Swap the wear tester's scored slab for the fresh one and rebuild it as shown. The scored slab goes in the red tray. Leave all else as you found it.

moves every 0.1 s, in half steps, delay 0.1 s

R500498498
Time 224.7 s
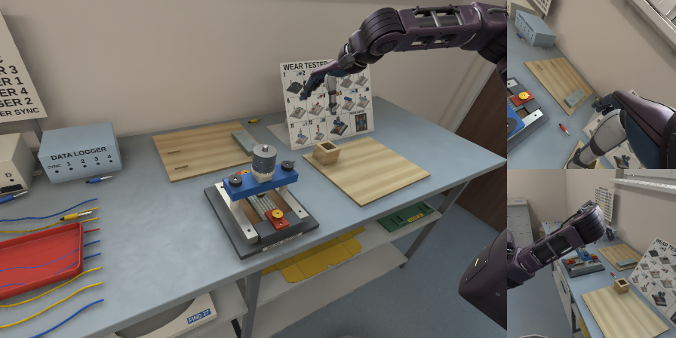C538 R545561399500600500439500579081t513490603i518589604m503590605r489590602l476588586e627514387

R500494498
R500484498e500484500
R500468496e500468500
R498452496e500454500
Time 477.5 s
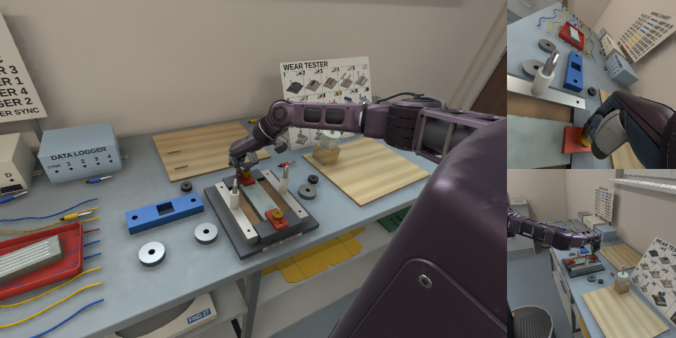C538 R500608385500600499400500503000t518537568i514543605m505537562r491534556l481532550e577549352

R537502526
R537502514i501492498
R532500500i502489497
R517498487i502491497
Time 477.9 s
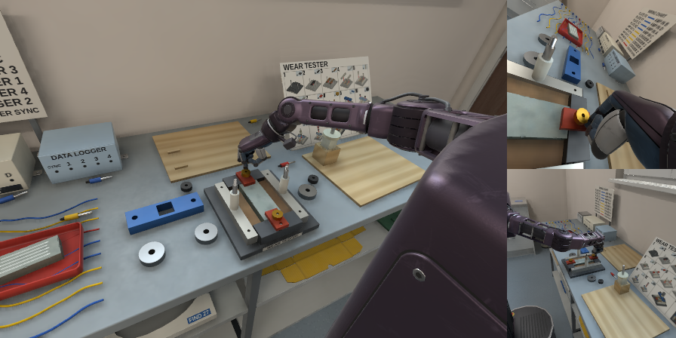C538 R506609390500600500400500503000t518537568i514543606m505537562r491534556l481532550e579549352

R503498480i501497499
R487498475i500501500
R478498471i499503501e498492504
R468498470
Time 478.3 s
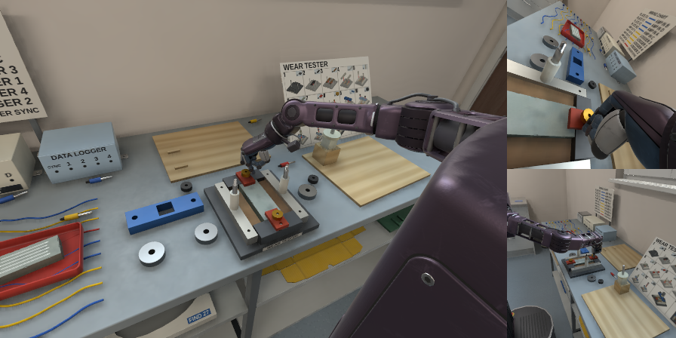C538 R507609387500600500400500503000t518537568i516534602m505537562r491534556l481532550e582549352

R462498470i498509504
R461498480
R466500494i498512505
R479500511i498511504
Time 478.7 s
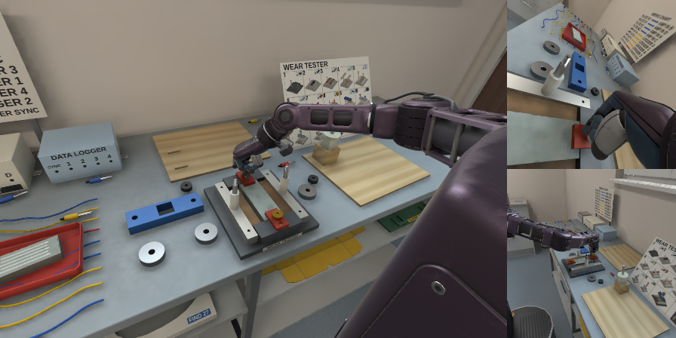C538 R501608382500600500400500503000t518537568i515535602m505537562r491534556l481532550e580548352

R493500518i498509503
R509498522i500502501
R519498523i500497499
R527498525
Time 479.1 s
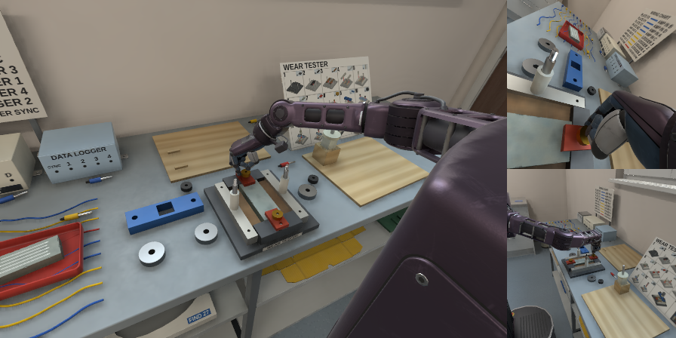C538 R500609386500600500400500503000t518537568i514546606m505537562r491534556l481532550e577548352

R533500522i501493498
R535500514i502490497
R530500500i502489497
R517498487i502490497
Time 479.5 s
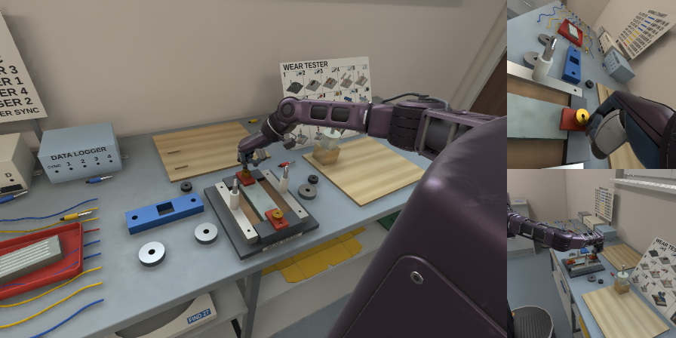C538 R506609390500600500400500503000t518537568i514544606m505537562r491534556l481532550e579549352

R503498478
R489498475i500501500
R478500471
R470500472i499503501e490494503
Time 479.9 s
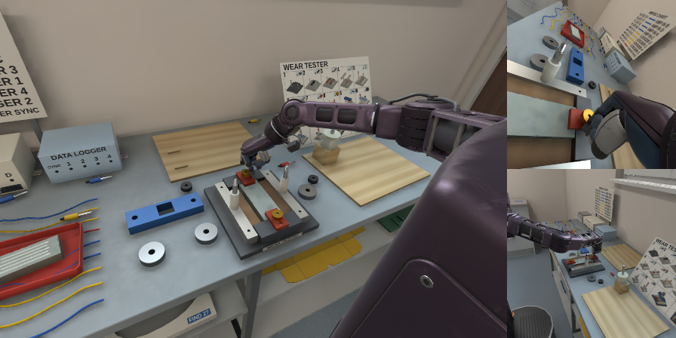C538 R507608387500600500400500503000t518537568i516534602m505537562r491534556l481532550e582549352

R462500472i498507503
R461498482i498510505
R466498494
R478498509i497513506
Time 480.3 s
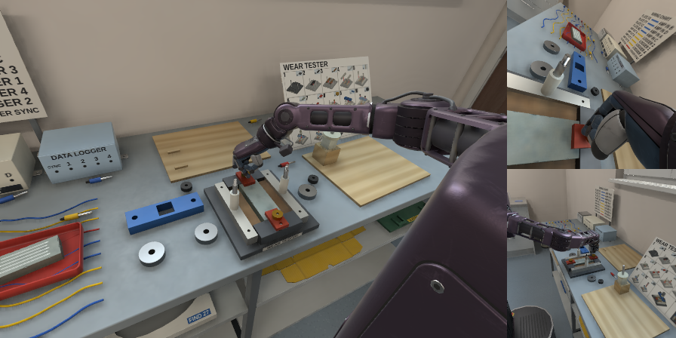C538 R501608382500600500400500503000t518537568i516533601m505537562r491534556l481532550e580548352

R495500518i498510503
R509500522i499504501
R519498523i500501500
R529500524
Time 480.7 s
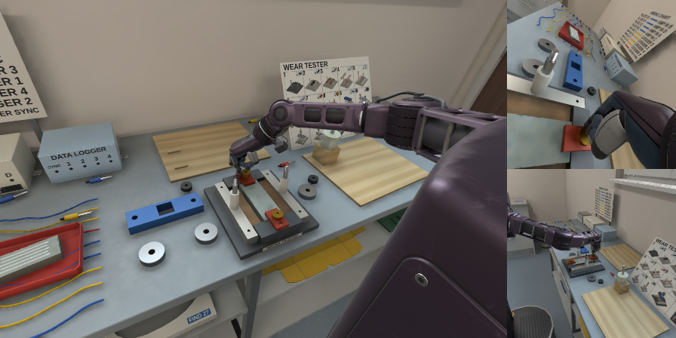C538 R500608386500600499400500503000t518537568i514544606m505537562r491534556l481532550e577548352

R535500524i501496499
R537502514i501495499
R532500500
R519498487i501494498
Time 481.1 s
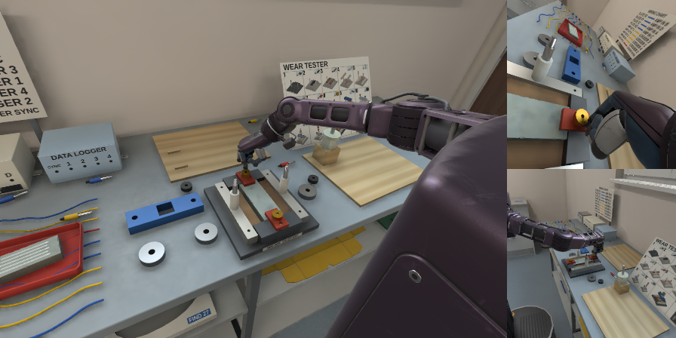C538 R506609390500600500400500503000t518537568i514545606m505537562r491534556l481532550e579549352

R503498480i501495498
R487500475i500498499
R478500471i500499500
R468498468i500502501
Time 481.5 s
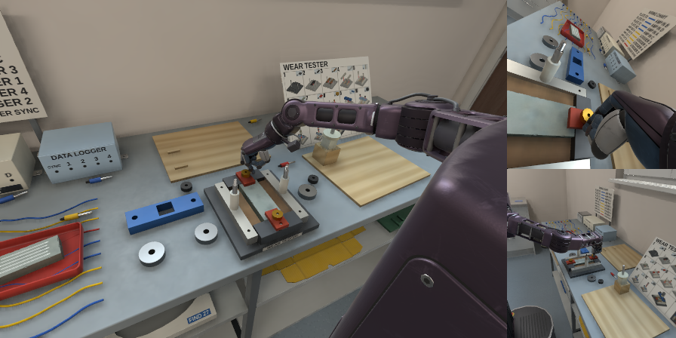C538 R507609387500600500400500504000t518537568i516534602m505537562r491534556l481532550e582549352

R462498470e484494503
R461498480i498508504
R466498494i498511505
R478498509i498511505
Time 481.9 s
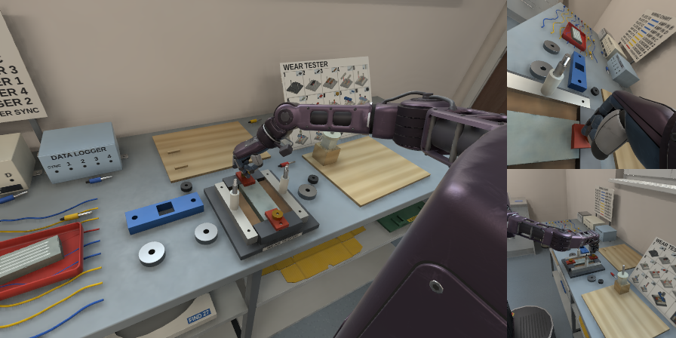C538 R501608382500600500400500503000t518537568i516533602m505537562r491534556l481532550e580548352

R495500518i498510503
R509500522i499505501
R521498525
R527498525
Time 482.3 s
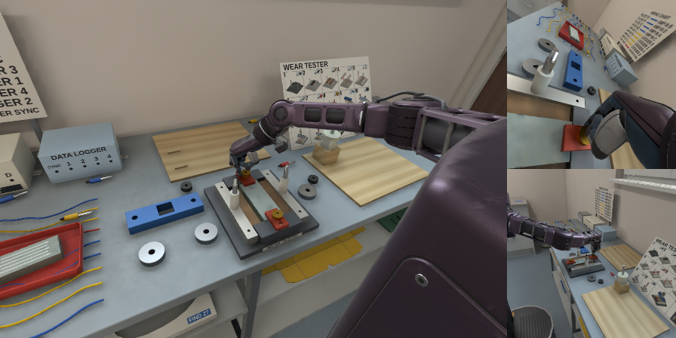C538 R500609386500600499400500503000t518537568i514545606m505537562r491534556l481532550e577548352

R535500522i500499500
R537502512
R532500500i501496499
R517498487i501494498
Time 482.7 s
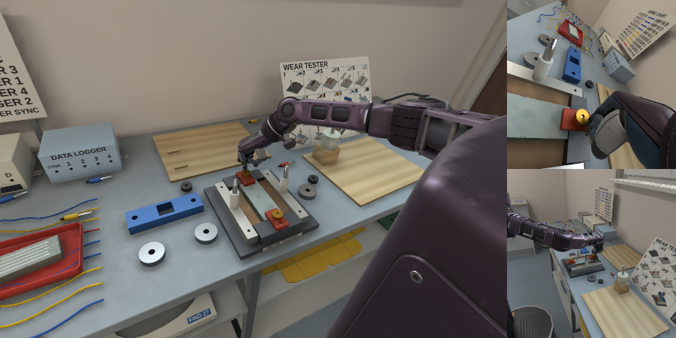C538 R506609390500600500400500503000t518537568i513548607m505537562r491534556l481532550e579549352

R501498480i501495499
R487500473i500497499
R476500469i500497499
R468498468i500499500
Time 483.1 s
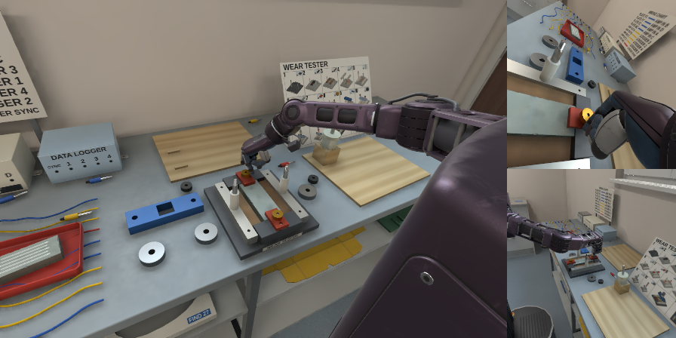C538 R507609387500600500400500504000t518537568i515536603m505537562r491534556l481532550e582549352

R462498470
R461498480e478494503
R464498492i498509504
Ri498510504
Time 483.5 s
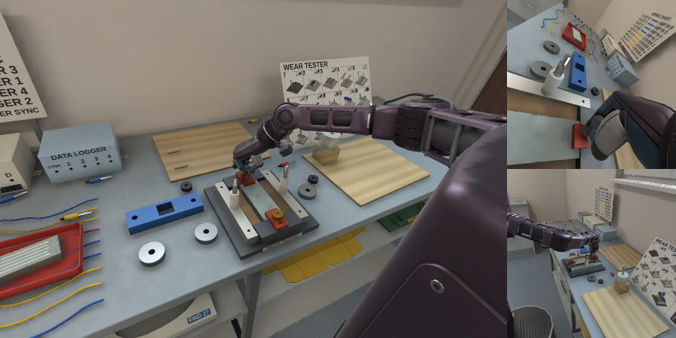C538 R501608382500600500400500503000t518536568i516533602m505537562r491534556l481532550e580548352

Ri498509503
R500498498i499506502
Ri500502501
Ri500498500
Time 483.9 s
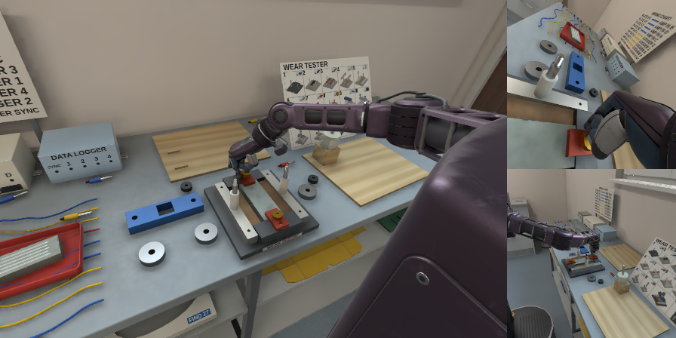C538 R499609383500600500400500503000t518537568i514542605m505537562r491534556l481532550e578548352

hold
R498500500
R500500506
R503500514
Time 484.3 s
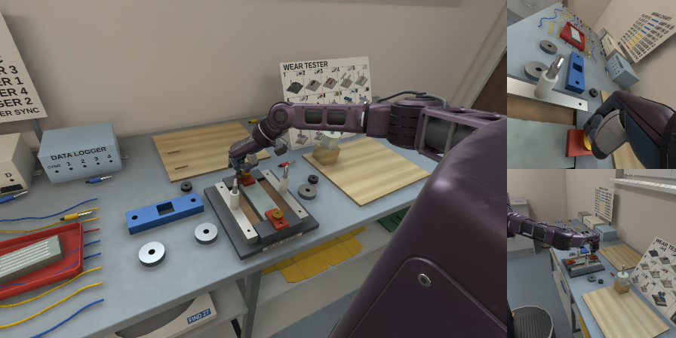C538 R499609383500600500400500503000t518537568i515539604m505537562r491534556l481532550e578548352

R509498522
R519498527i500501500
R532500528i500500501
R539502526
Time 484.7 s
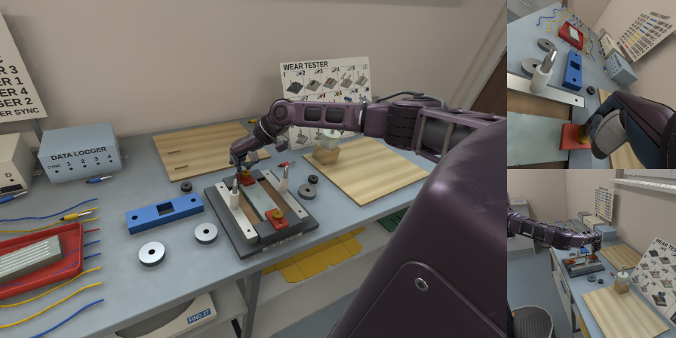C538 R500608387500600500400500503000t518537568i514545606m505537562r491534556l481532550e577548352

R539502514i501496499
R530500502i501492498
R515498489i501492498
R503498480
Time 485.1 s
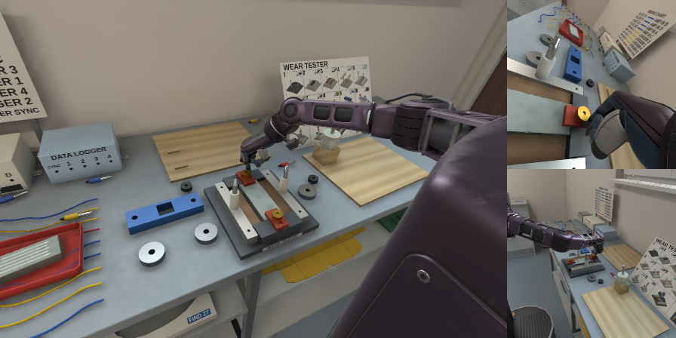C538 R507609390500600500400500503000t518537568i514543605m505537562r491534556l481532550e580549352

R489498473i500497499
R478500471i500499500
R468498468i500502501
R460498470i499506502
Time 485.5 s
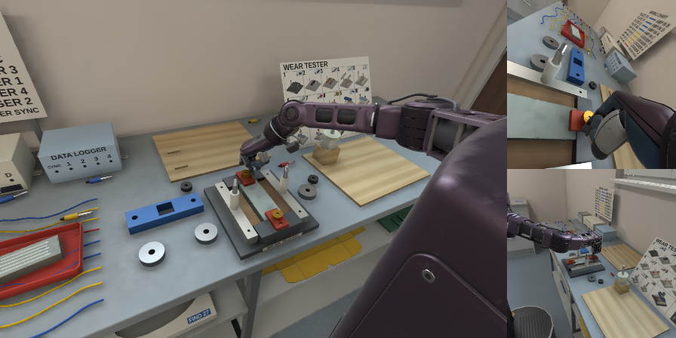C538 R506609386500600500400500504000t518536568i516533602m505537562r491534556l481532550e582548352

R459496480i498509504
R464496494i498510505
R477496511i498511505
R495500518i498509503
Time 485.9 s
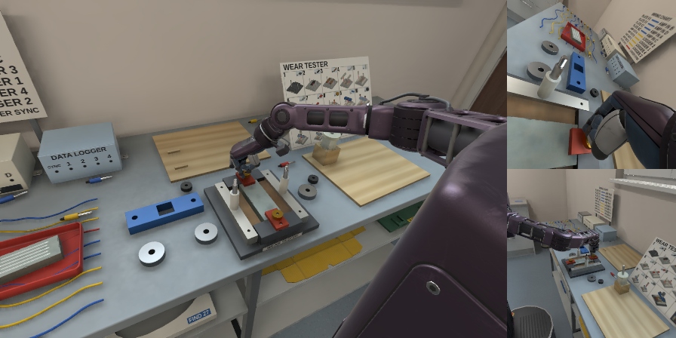C538 R500609383500600500400500503000t518537568i515538604m505537562r491534556l481532550e579549352

R511500523i499504501
R521498523i500501500
R527498523i500499500e510494501
R533500522i501492498
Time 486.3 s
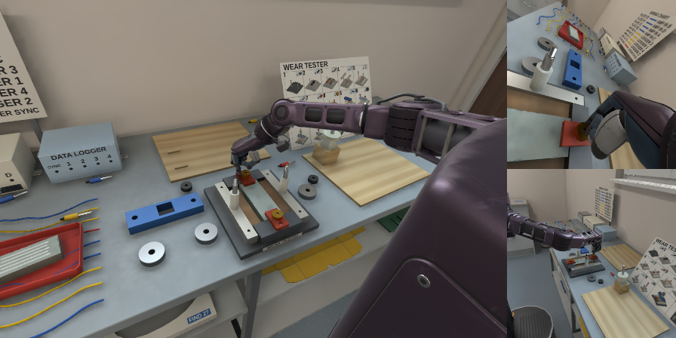C538 R501609387500600500400500503000t518537568i513548607m505537562r491534556l481532550e577549352

R535500514
R528500502i502489497
R515498487i501492498
R501498480i500499500
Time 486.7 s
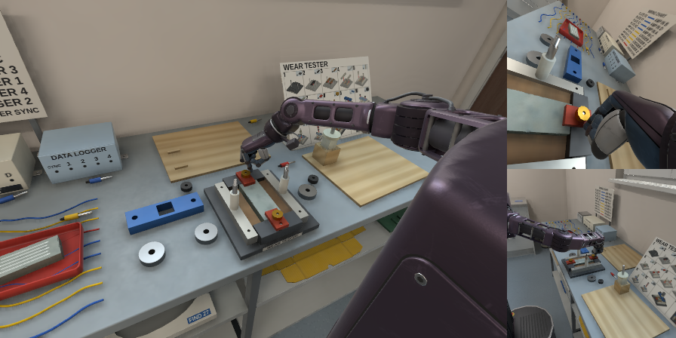C538 R507609390500600500400500503000t518537568i515539604m505537562r491534556l481532550e580548352

R489500473
R480500471i500501500
R470498470i499504501
R462498472i499507503
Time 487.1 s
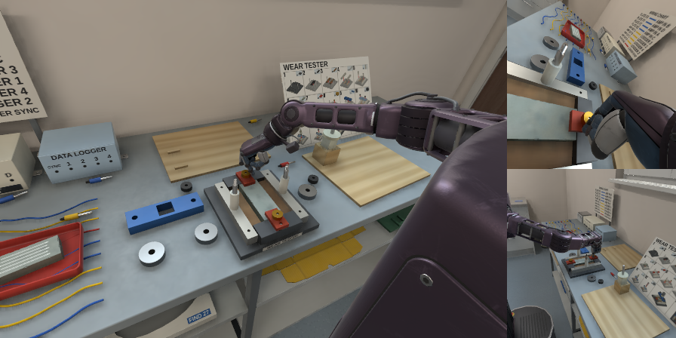C538 R506609386500600500400500503000t518537568i516532601m505537562r491534556l481532550e582548352

R461498482i498511505
R464498492
R476498509i497516506
R493502520
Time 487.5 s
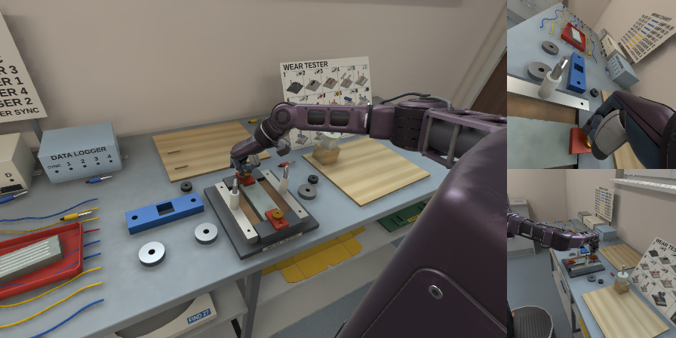C538 R500608382500600500400500503000t518537568i515539604m505537562r491534556l481532550e579548352

R509500524i500502500
R519498523i500500501
R529498524
R535500522i500496499
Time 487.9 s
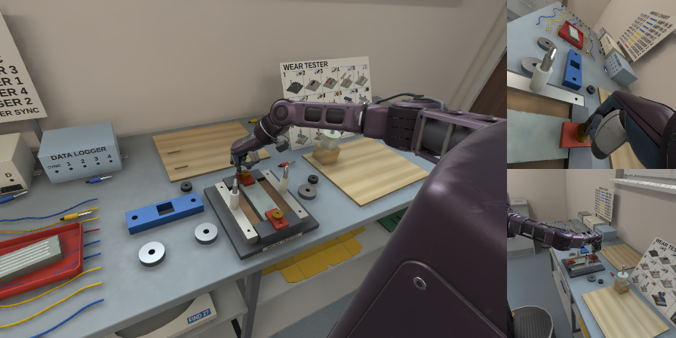C538 R501609387500600500400500503000t518537568i514547607m505537562r491534556l481532550e577549352

R535500514i501490497
R528498500i502488497
R515498487i501491497
R503498480i500498499e512492501
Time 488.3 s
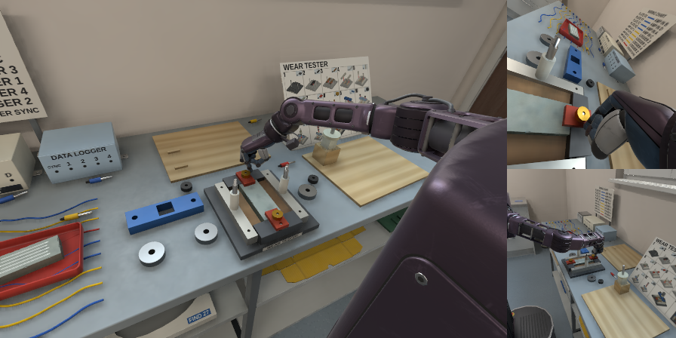C538 R507609390500600500400500503000t518537568i515539604m505537562r491534556l481532550e580549352

R489500475i500501501
R479498473
R470498470i499504501
R460496470
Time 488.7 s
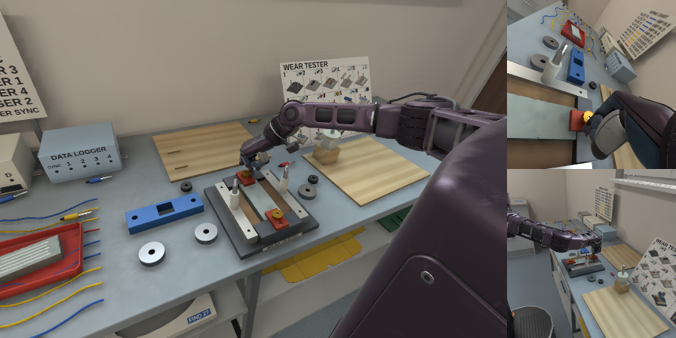C538 R506609386501600500400501504000t518536568i516533602m505537562r491534556l481532550e582548352

R459498478i498510504
R457498486i498513505
R464496500
R474494509i496521509
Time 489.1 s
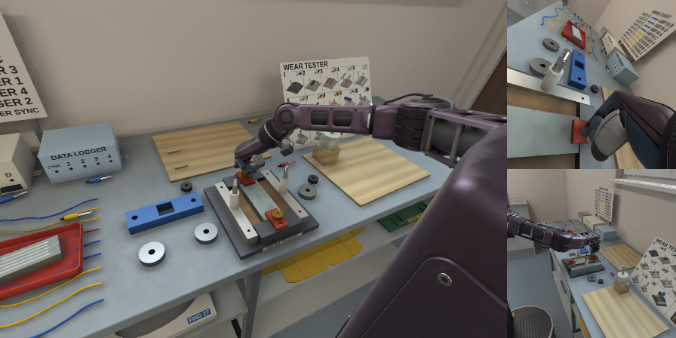C538 R502609383501600499400501503000t518535568i517526598m505537562r491534556l481532550e580548352

R496494530i496521508
R516500537i497517505
R530502530i500501500
R535498520
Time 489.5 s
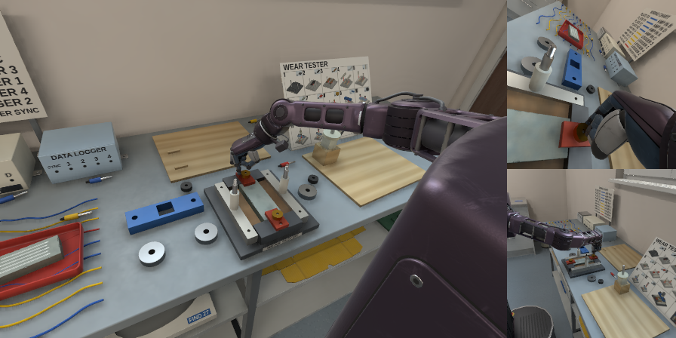C538 R501609388500600499400500503000t518537568i513547606m505537562r491534556l481532550e577549352

R535498510i501493498
R530496502i501491498
R518480499i501495498
R506466498500498500500i500501500
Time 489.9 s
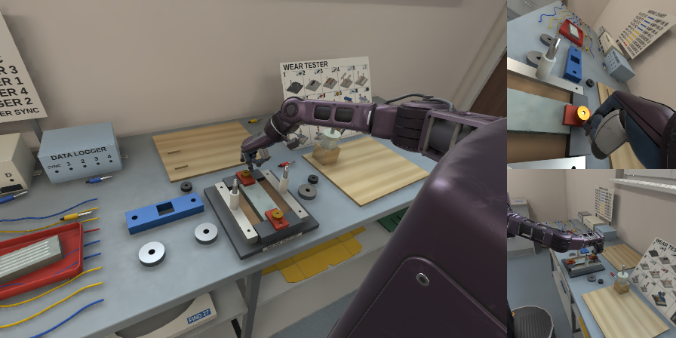C538 R508608390500600500400500503000t518537568i515540604m505537562r491534556l481532550e581549352

R498464496500486500500i500501500
R494472494500474500500i500501501e486486505
R489482491500464500500
R485486487500462500500
